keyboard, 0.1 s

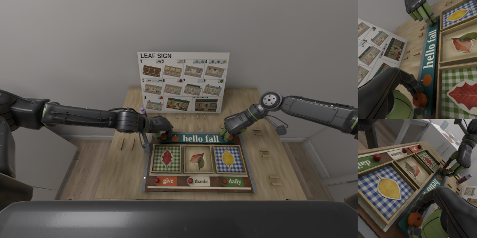R 231 556 276, 0 100 -1, -97 -1 -24, 23, tips 14 26 124, 25 63 126, 7 66 125, -10 41 57, -22 41 52. L -69 554 280, -1 100 2, -84 0 -54, 24, tips 15 -28 124, 24 -66 125, 6 -67 125, -10 -42 56, -22 -42 51. Base. Head 0 56. Camera 1403, 0 83 56, 100 0 0

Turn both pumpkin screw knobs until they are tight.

R> d1 e5 x15 L> e5 x15
